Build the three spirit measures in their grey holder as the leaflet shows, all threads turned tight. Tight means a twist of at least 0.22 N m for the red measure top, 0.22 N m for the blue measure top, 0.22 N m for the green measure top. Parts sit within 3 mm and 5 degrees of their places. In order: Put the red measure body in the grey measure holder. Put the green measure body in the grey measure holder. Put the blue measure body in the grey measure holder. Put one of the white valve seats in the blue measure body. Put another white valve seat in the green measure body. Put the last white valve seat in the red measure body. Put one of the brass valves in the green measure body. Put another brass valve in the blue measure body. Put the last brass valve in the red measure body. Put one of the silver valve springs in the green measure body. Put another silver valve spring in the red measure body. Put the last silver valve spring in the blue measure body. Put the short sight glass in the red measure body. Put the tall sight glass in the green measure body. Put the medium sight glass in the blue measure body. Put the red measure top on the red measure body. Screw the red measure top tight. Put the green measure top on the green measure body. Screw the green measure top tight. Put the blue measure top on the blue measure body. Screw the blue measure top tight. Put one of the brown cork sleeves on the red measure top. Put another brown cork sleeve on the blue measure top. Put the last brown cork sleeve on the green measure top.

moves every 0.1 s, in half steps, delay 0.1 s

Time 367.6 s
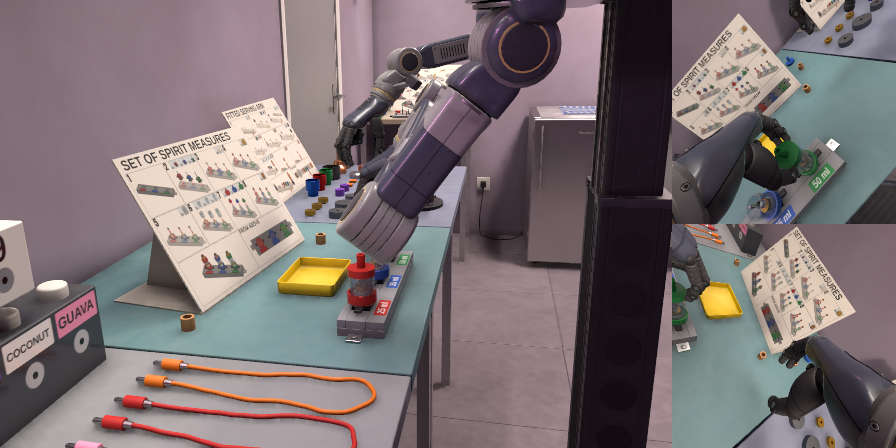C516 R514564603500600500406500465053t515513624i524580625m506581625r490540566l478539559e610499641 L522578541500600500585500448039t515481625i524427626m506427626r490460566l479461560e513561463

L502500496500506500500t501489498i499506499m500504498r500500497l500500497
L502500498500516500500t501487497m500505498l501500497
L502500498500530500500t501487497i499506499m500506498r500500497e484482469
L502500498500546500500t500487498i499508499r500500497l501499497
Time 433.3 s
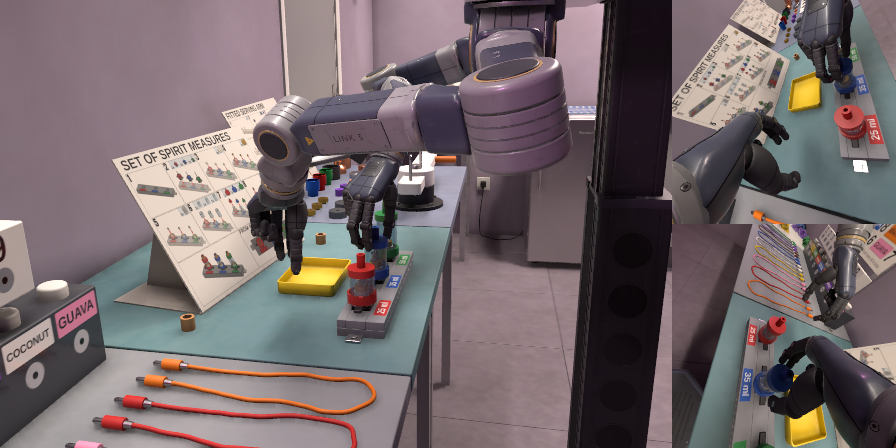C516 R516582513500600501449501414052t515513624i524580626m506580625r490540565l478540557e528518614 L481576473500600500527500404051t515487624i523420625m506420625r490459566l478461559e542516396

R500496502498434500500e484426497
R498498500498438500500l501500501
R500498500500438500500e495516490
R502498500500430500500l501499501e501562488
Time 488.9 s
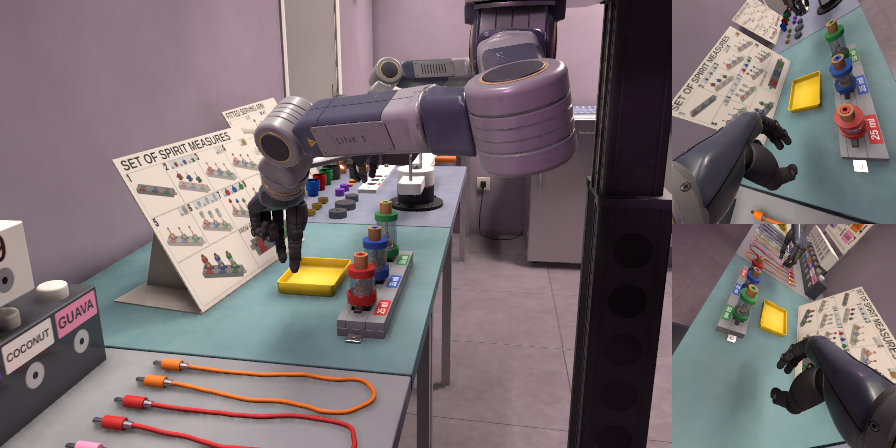C516 R516571595500600500440500420030t515525624i523569626m506570625r490541566l479539560e601521641 L481576473500600501527501404030t515476624i524431626m506430625r490460566l479461560e543517396

R496522542500518500500e518510493
R499522522502512500500e512508495
R500512508e506504498
R502502502e502500500
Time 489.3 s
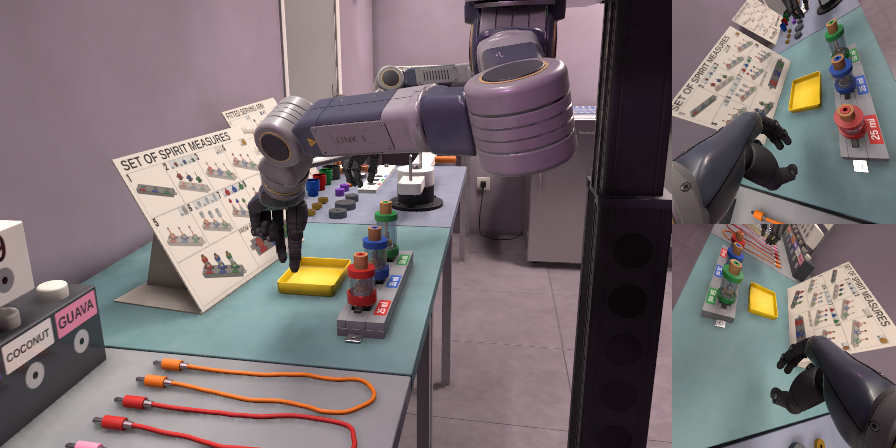C516 R514576603500600500431500428030t515525624i523569626m506570625r490541566l479539560e606523639 L481576473500600501527501404030t515476624i524431626m506430625r490460566l479461560e543516396

hold
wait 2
R502500498500502500500
hold
R502498500
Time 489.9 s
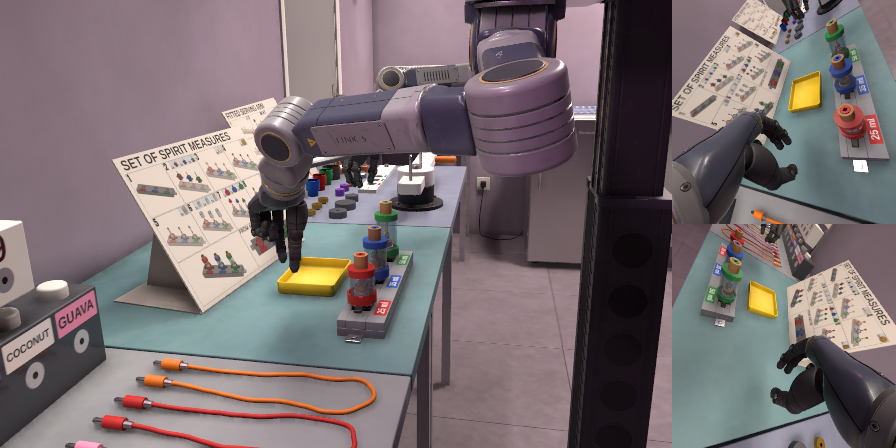C516 R515576604500600500430500428030t515525624i523569626m506570625r490541566l479539560e606523639 L481576473500600501527501404030t515476624i524431626m506430625r490460566l479461560e543517396

hold
hold
hold
hold
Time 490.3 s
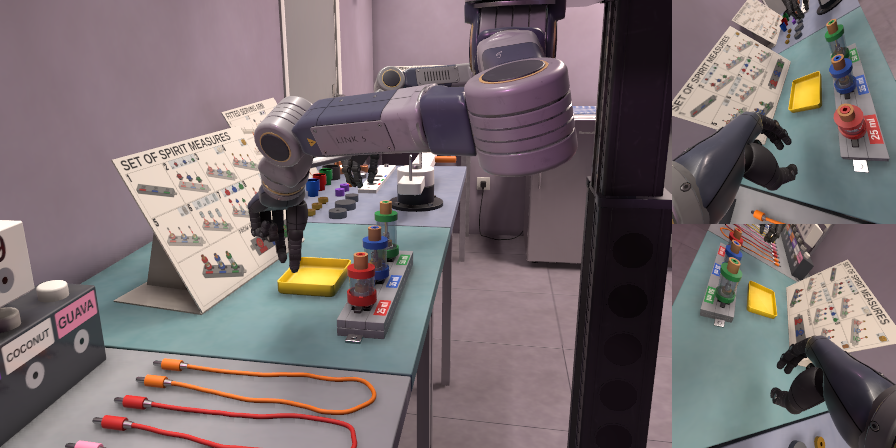C516 R515576604500600500430500429030t515525624i523569626m506570625r490541566l479539560e606523639 L481576473500600501527501404030t515476624i524431626m506430625r490460566l479461560e543517396

hold
hold
hold
hold
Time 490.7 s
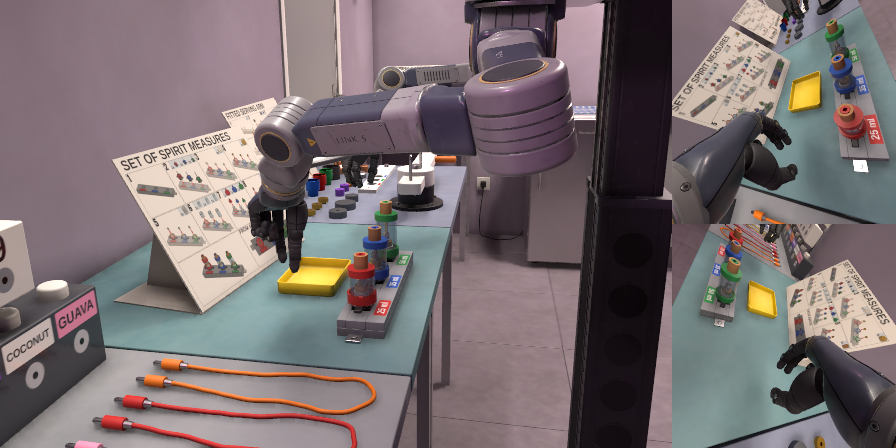C516 R515576604500600500430500429030t515525624i523569626m506570625r490541566l479539560e606523639 L481576473500600501527501404030t515476624i524431626m506430625r490460566l479461560e543517396

done
